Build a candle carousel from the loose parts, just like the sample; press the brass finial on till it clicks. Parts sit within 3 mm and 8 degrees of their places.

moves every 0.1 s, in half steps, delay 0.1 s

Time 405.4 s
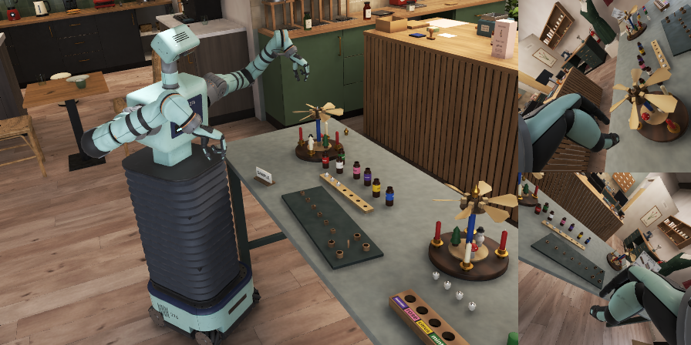C527 R454645566500600500600500496010t513524604i512555606m506537562e364628579 L542652771500600500415500553010t513477604i513444605m505464563e479656817

B500501489
hold
hold
hold
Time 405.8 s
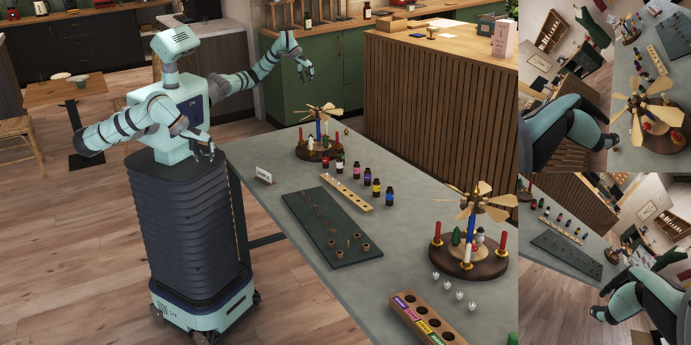C527 R451645565500600500600500494010t513524604i512555606m506537562e362628580 L544652768500600500417500555010t513477604i513444605m505464563e481656815

hold
hold
Lt500501500i500499501
Lt500507501i500491502m499499507
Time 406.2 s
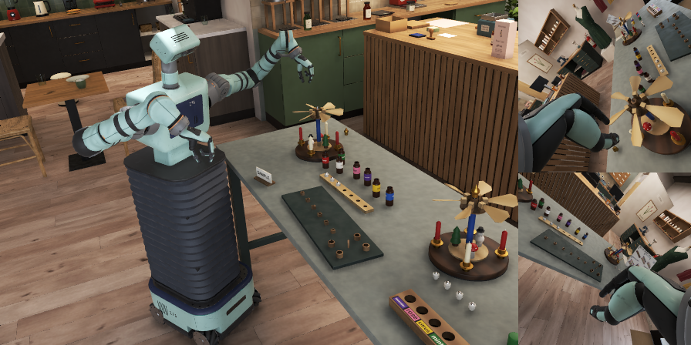C527 R451645565500600500600500494010t513524604i512555606m506537562e362628580 L544652769500600500417500555010t513477604i513443606m505464563e481656815

Lt500519502i501480502m499493525
Lt500528500i504472499m498470540
Lt500527498i504475497m499453535
Lt500518497i504485497m499455519
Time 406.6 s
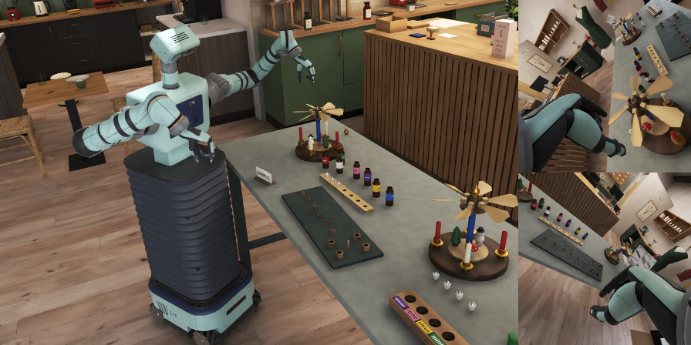C527 R451645565500600500600500494010t513524604i512555606m506537562e362628580 L544652769500600500416500555059t513501606i516417606m504441601e481656815

Lm499470504
Lt500504499
hold
L503506502t500495501i500505501m500506500
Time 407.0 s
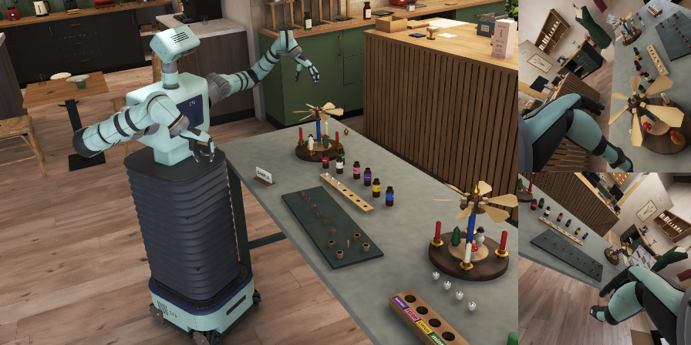C527 R451645565500600500600500494010t513524604i512555606m506537562e362628580 L544652769500600500416500555080t513510603i518411604m503412605e481656815

L520524506500496500500t500489501i500510501m500511500
L537544509500494500500t500488501i500513501m500511500
L554562512500492500500t500488500i500511500m500511500
L564572514500490500500t500489500i500511500m500512500
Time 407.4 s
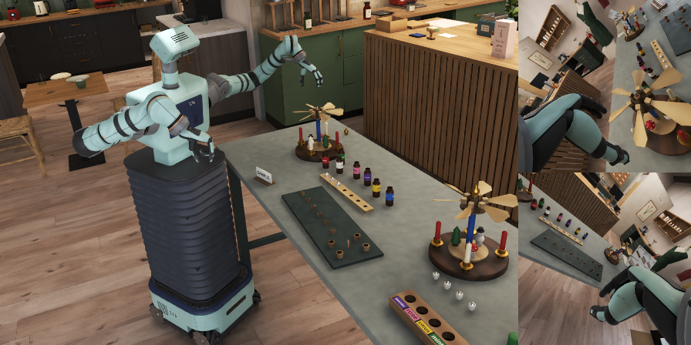C527 R451645565500600500600500494010t513524604i512555606m506537562e362628580 L554664771500600499414500551058t513496605i518426606m503425606e482662813

L569576515501488498500t500488500i500511500m500512500e522548469
L570576516501488498500t500498500i500500499m500501500e525550464
L569574515501490498500t500494500i500502500m500501500e526544462
L569574515501490498500t500498500i500504500m500504500
